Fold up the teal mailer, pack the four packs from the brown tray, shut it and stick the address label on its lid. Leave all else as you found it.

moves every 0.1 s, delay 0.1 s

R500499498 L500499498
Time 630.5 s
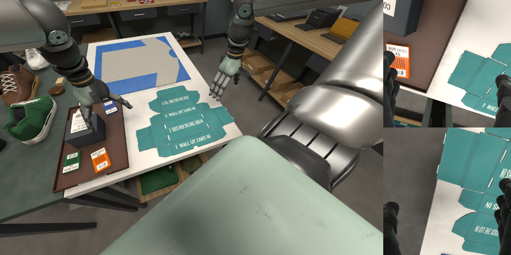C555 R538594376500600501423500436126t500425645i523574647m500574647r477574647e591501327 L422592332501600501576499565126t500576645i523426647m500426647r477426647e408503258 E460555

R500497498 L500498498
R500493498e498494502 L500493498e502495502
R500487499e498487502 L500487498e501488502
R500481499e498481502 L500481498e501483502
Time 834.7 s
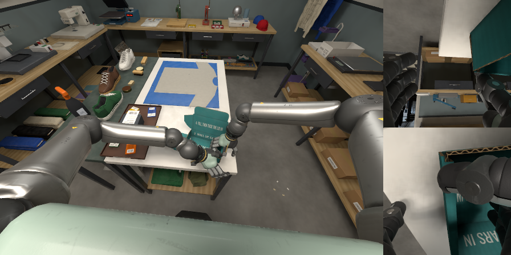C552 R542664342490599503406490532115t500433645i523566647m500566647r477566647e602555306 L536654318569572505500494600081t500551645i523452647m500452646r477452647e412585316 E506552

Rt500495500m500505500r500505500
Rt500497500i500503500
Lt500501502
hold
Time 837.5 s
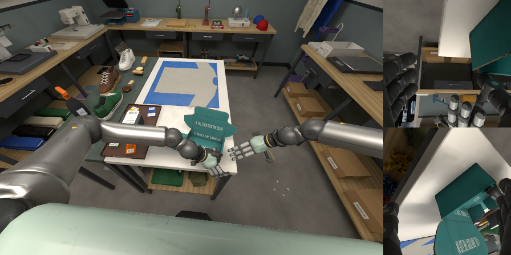C552 R563650337445581521429468438126t500424645i523573647m500574647r477574647e637551268 L536654318569572505499493600080t500550645i523452647m500452646r477452647e412584316 E506552

R500507502509484504500
R498509502509484504500
R499509503509485504500
R499508503509485504500
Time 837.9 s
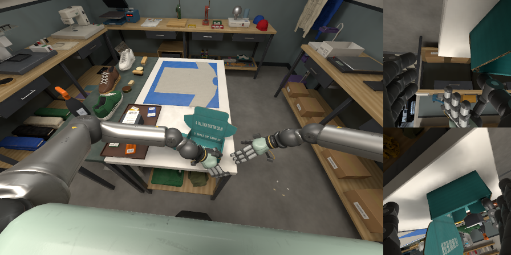C552 R563653337435574517449473418126t500424645i523573647m500574647r477574647e636554269 L536654318569572505499493600080t500550645i523452647m500452646r477452647e412584316 E506552

R499508502510484504500
R499508502510484504500
R499509503509484504500
R499508503509485504500
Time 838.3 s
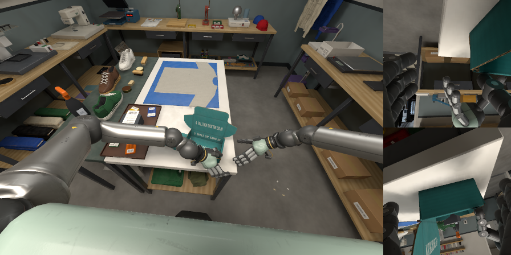C552 R563656338428568511471484406126t500424645i523573647m500574647r477574647e634557273 L536654318569572505499493600080t500550645i523452647m500452646r477452647e412584316 E506552

R498508503508485504500
R497507503507487503500
R496506504507489503500
R494506503506491502500
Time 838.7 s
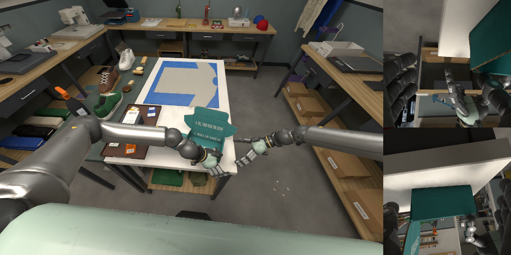C552 R562659339423564503490493401126t500424645i523573647m500574647r477574647e630559279 L536654318569572505499493600080t500550645i523452647m500452646r477452647e412584316 E506552

R492505503504493502500
R491503504502496501500
R490502505
R493500504
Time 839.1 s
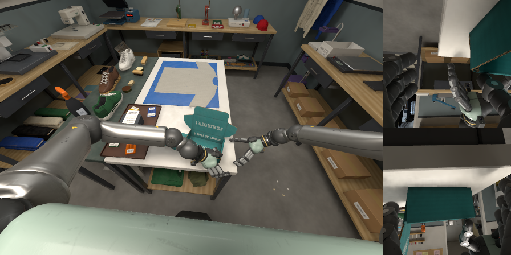C552 R559661340421561499502500400126t500424645i523573647m500574647r477574647e627561283 L536654318569572505499493600080t500550645i523452647m500452646r477452647e412584316 E506552

R497500501
hold
hold
Lt500500502
hold
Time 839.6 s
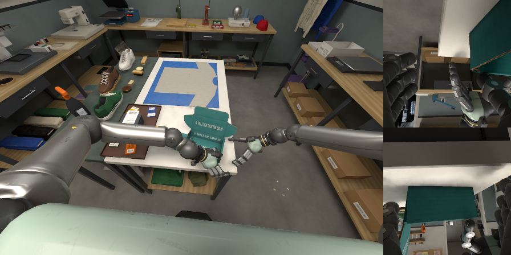C552 R558661341421561499501500400126t500424645i523573647m500574647r477574647e626562284 L536654318569572505499493600080t500550645i523452647m500452646r477452647e412584316 E506552

R499501502
Lt500500501
hold
R500500501
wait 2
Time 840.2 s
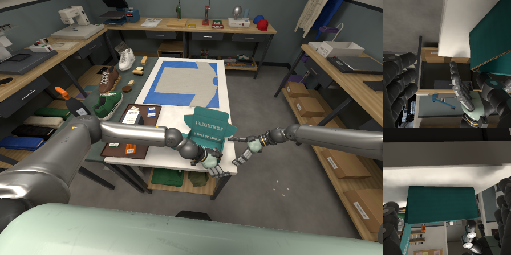C552 R558661341421561499501500400126t500424645i523573647m500574647r477574647e626562284 L536654318569572505499493600080t500549645i523452647m500452646r477452647e412584316 E506552

Rt500498499i500502499m500502499r500502499
Rt500491495i500510496m500509496r500509496
Rt500482487i500519489m500519489r500519489
Rt500476482i500524485m500524485r500524485 Lt500501500
Rt500480484i500520486m500520486r500521486
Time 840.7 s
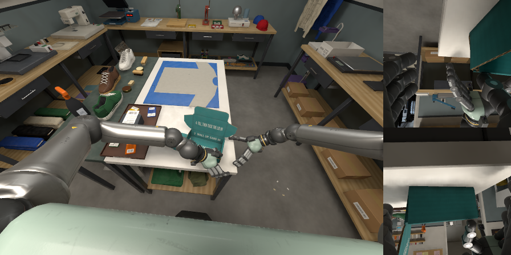C552 R558661341421561499501500400126t500415639i523586641m500586640r477586640e626562284 L536654318569572505499493600080t500550645i523452647m500452646r477452647e412584316 E506552

Rt500486488
Rm500506495
Ri500502498
Rr500500499 Lt500500501
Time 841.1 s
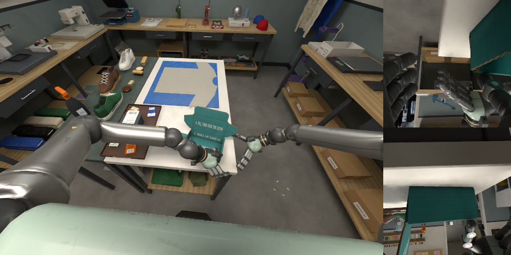C552 R558661341421561499501500400126t500398626i523602629m500602629r477602629e626562284 L536654318569572505499493600080t500550645i523452647m500452646r477452647e412584316 E506552

R495500500500502500500t500504504i500496502m500496503r500496502
R488501499500506500500t500508507i500492504m500491505r500492504
R482501498500510500500t500511509i500489506m500488507r500490506
R479500498500513500500t500512510i500489507m500488507r500489507
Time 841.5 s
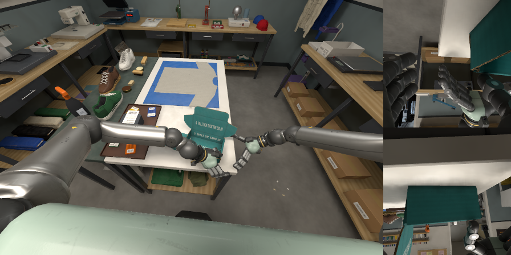C552 R554662341421561504495500400126t500402629i523596633m500596633r477596632e627563283 L536654318569572505499493600080t500550645i523452647m500452646r477452647e412584316 E506552

R479499499500512500500t500512509i500489508m500489508r500489508
R480499500500510500500t500511508i500489508m500489508r500489507
R483500502500508500500t500512508i500488508m500489508r500489507
R486500503500505500500t500512507i500488506m500488506r500489506
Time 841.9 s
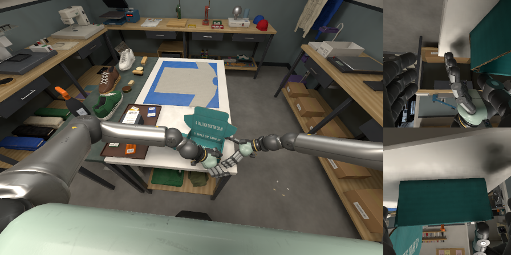C552 R546662341423561516479500402126t500414639i523583641m500583641r477584641e629565278 L536654318569572505499493600080t500550645i523452647m500452646r477452647e412584316 E506552

R490500503500503500500t500512505i500494503m500494503r500489505
Rt500500499i500495502m500494502r500496502
Rt500498499i500497501r500501499
Rt500496498i500496501m500496501r500502499 Lt500499501
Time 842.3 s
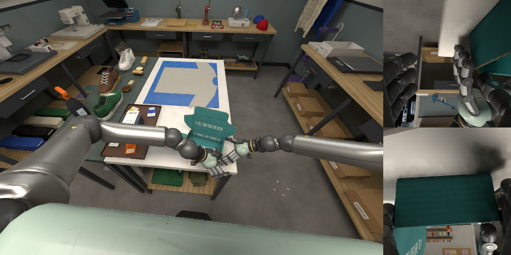C552 R543662342424561520475500403126t500420642i523574646m500574646r477577644e629566278 L536654318569572505499493600080t500550645i523452647m500452646r477452647e412584316 E506552

Rt500509504i500493502m500493502r500497501
Rt500522508i500487504m500487504r500489504
Rt500532510i500483505m500482505r500483506
Rt500528508r500487505
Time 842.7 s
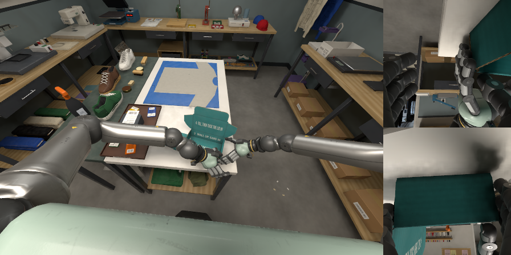C552 R543661342424561520475500403126t500422643i523565649m500571647r477574645e629566278 L536654318569572505499493600080t500550645i523452647m500452646r477452647e412584316 E506552

Rt500525507i500489500m500481502r500485505
Rt500516505i500497498m500484502r500491503
Rt500511504i500502497m500486502r500494502
Rt500507503i500507498m500488502r500496501
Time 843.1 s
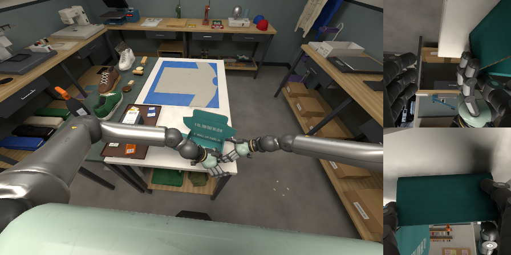C552 R543661342424561520474500403126t500426645i523553650m500571646r477571647e629566278 L535654318569572505499494600080t500550645i523452647m500452646r477452647e412584316 E506552

Rt500505502i500508499m500489502r500499501
Rt500503501i500502500m500495501r500499500 L495515499t500500502
Rt500502501i500495501m500501500r500500501 L496511499e506498503
R498501500t500502501i500495501r500501500 L497507499
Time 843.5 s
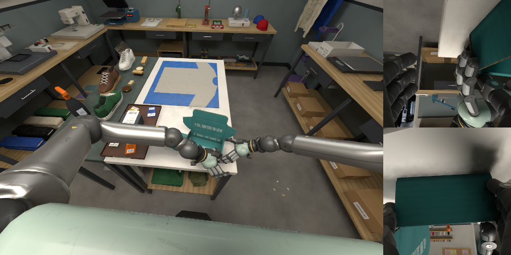C552 R543661342424561520474500403126t500423644i523559649m500570646r477571647e629566278 L535654318569572505499494600080t500550645i523452647m500452646r477452647e412584316 E506552

R497501500500500500500t500501501i500497501m500501500 L499502498t500499501
R496501500500502500500i500500501m500501500r500501500 L499496498
R493501501500503500500t500501500i500501500m500501500 L499491498t500499500
R492502501500504500500t500497498i500506500m500505500r500504498 L497486499
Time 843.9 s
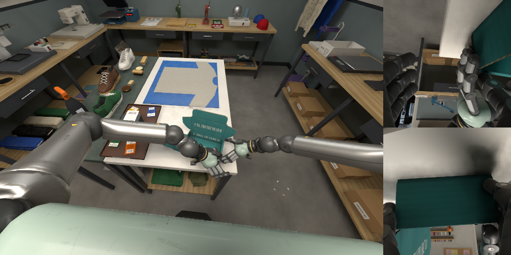C552 R542662341424561521473500404126t500422644i523556650m500573645r477574646e629567276 L535652317567574502498498600080t500550646i523452647m500452646r477452647e413582316 E506552

R492502500500505500500t500492495i500516498m500508498r500508496 L494486500t500500499
R494501500500504499500t500491494i500521494m500507497r500509494 L493489501
R496501500t500495497i500521493 L493492501
R498500500501501500500t500499500i500512495r500501499 L494496501
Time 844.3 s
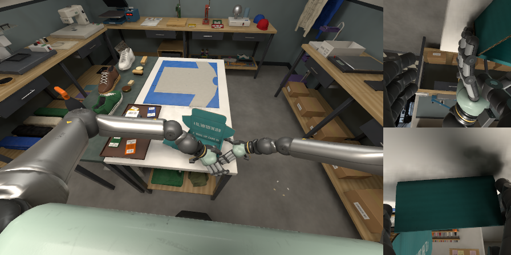C552 R540663342425562525468500405126t500417641i523569648m500579644r477581643e629568276 L534648317567574501498500600080t500549646i523452647m500452646r477452647e411579317 E506552

Rt500501501r500498501
Rt500502501i500501499
hold
hold
hold
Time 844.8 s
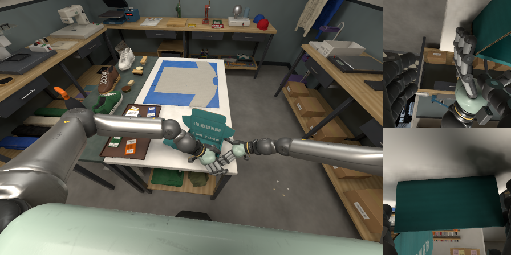C552 R540663342426561526467500406126t500417641i523581643m500581642r477581642e629568276 L532647317567574501498500600080t500550645i523452647m500452646r477452647e410578317 E506552

hold
R499499498
L498500499
hold
R499500499
hold
Ri500498501m500499501 L498499500t500498500i500502500m500502500r500502500
R499499499t500504503i500494503m500495503r500496503 L490499504497497501500t500495500i500505500m500505500r500505500
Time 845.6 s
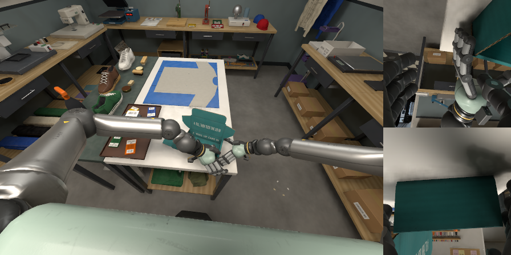C552 R539663342426561526467500406126t500417641i523581643m500581642r477581642e629568276 L532647317567574501498500600080t500550645i523452647m500452646r477452647e410578317 E506552

Rt500507504i500491503m500492504r500493504 L480499509494494502500t500492500m500505500
Rt500510504i500489503m500489503r500490504 L471499513491491502500t500491500i500505500m500505500r500505500
Ri500499500m500498501r500497501 L466499515489490502500t500498500i500505500m500505500r500505500
Rt500506503i500500501m500498501r500497501 L461499518487489503500t500499500i500505500m500505500r500505500e475488491
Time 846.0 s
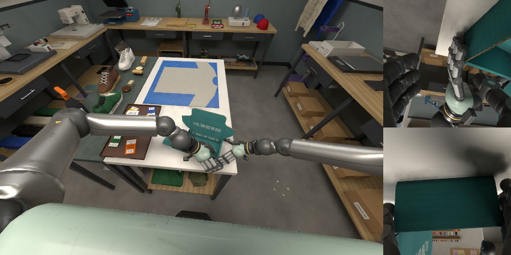C552 R539663342425561526467500406126t500423644i523572646m500574646r477576645e629568276 L524647321565576500490508599069t500544645i523457647m500457646r477457647e404577315 E506552

Rt500517506i500495503m500493503r500492503 L458499520486488503500i500501500m500500501r500501500e475487490
Rt500529507i500486505m500485505r500483506 L456499521485486504500t500494499i500502500m500502500r500502500e475487489
Rt500530506i500486504m500484504r500482505 L455498521485486504500t500499500
Rt500533506i500486503m500478505r500477506 L455498521485487504500t500498500m500501500
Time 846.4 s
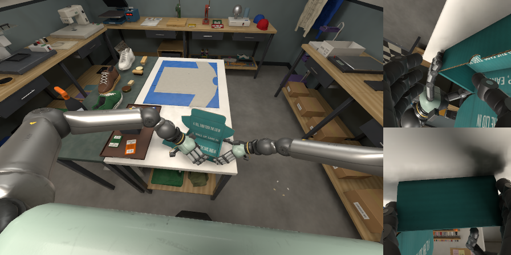C552 R540663342426561526467500406126t500428646i523568648m500573646r477574646e629568276 L507646330562578496471527592065t500542645i523460647m500460647r477460647e393572310 E506552

Rt500531505i500491502 L455499522485487503500t500493499i500505500m500505500r500505500
Rt500530505i500495501 L456500523485486503500t500499500i500501500m500501500r500501500
Rt500529505i500497500m500479505r500479505 L457500524485485504500
Rt500527505i500498500r500480505 L459501527484485505500
